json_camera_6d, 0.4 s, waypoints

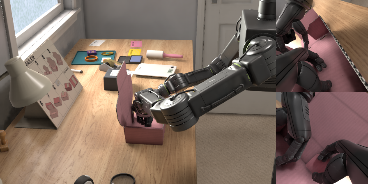R 13 83 1673, -44 84 31, -88 -34 -33, 31, tips 13 19 104, 19 60 105, 6 65 106, -8 34 55, -18 33 50. L 42 155 1603, 2 94 35, 3 35 -94, 29, tips 12 -19 104, 20 -60 105, 5 -61 105, -8 -34 56, -18 -33 50. Base. Camera 1590, -2 -90 -43
{"right": {"position": [0.013, 0.083, 1.673], "rotation": [0.178, 0.417, -0.891, -0.880, -0.338, -0.334], "gripper": 0.031, "thumb": [0.013, 0.019, 0.104], "index": [0.019, 0.060, 0.105], "middle": [0.006, 0.065, 0.106], "ring": [-0.008, 0.034, 0.055], "little": [-0.018, 0.033, 0.050]}, "left": {"position": [0.042, 0.155, 1.603], "rotation": [0.999, -0.031, 0.019, 0.029, 0.349, -0.937], "gripper": 0.029, "thumb": [0.012, -0.019, 0.104], "index": [0.020, -0.060, 0.105], "middle": [0.005, -0.061, 0.105], "ring": [-0.008, -0.034, 0.056], "little": [-0.018, -0.033, 0.050]}, "base": [0.000, 0.000, 0.000]}

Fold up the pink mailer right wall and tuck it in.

{"right": {"position": [0.029, 0.065, 1.686], "rotation": [0.490, 0.367, -0.791, -0.823, -0.106, -0.558], "gripper": 0.031, "thumb": [0.013, 0.018, 0.104], "index": [0.019, 0.059, 0.106], "middle": [0.005, 0.065, 0.107], "ring": [-0.008, 0.034, 0.055], "little": [-0.018, 0.033, 0.050]}, "left": {"position": [0.044, 0.168, 1.605], "rotation": [0.999, -0.032, 0.015, 0.025, 0.324, -0.946], "gripper": 0.034, "thumb": [0.012, -0.019, 0.104], "index": [0.023, -0.071, 0.107], "middle": [0.005, -0.060, 0.105], "ring": [-0.008, -0.034, 0.055], "little": [-0.017, -0.033, 0.050]}, "base": [0.000, 0.000, 0.000]}
